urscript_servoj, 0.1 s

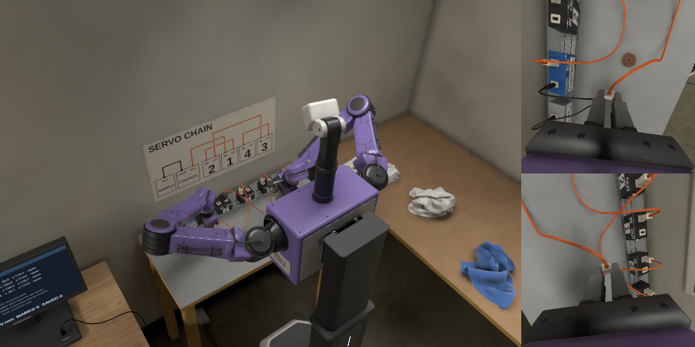R joints 122 36 43 135 39 60 4, 421 -110 131, 45 10 -89, 89 -3 45, 16. L joints 123 61 41 128 67 63 -47, 432 218 131, 18 -12 -98, -98 4 -19, 16. Torso joints 790. Base. Camera -698 775 1550, 60 -43 -67, -58 -81 0
servoj([2.1212, 0.6230, 0.7449, 2.3568, 0.6888, 1.0535, 0.0756]) # right
rq_move(212) # right
servoj([2.1496, 1.0706, 0.7128, 2.2262, 1.1679, 1.1079, -0.8245]) # left
rq_move(212) # left
set_torso([0.790])
set_base([0.000, 0.000, 0.0000])

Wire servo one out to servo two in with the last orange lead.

servoj([2.1112, 0.7559, 0.7699, 2.2379, 0.9995, 0.7820, -0.1928]) # right
rq_move(255) # right
servoj([2.0459, 1.0337, 0.8425, 2.0849, 1.4579, 0.9944, -0.9962]) # left
rq_move(255) # left
set_base([0.000, 0.000, 0.0003])
